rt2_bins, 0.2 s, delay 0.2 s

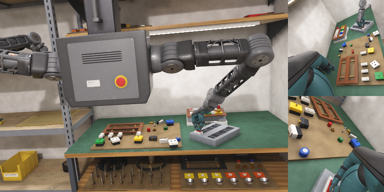R 347 -373 65, 0 0 -100, 70 71 0, 0, tips 16 40 122, 17 54 123, 6 44 74, -10 40 66. L 322 381 418, 1 1 -100, -51 86 0, 96, tips 15 12 123, 21 -106 124, 4 -106 125, -13 -107 122. Base. Camera -924 -256 538, 97 13 -21, 12 -99 -8

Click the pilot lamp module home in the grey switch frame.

0 130 129 139 128 128 128 167 129 138 127 128 130 127 128 128 128 128 128 128 128 128 128 128 128 128 0 128 128 128 128 128 128 128 128 128 128 128 128 128 128 128
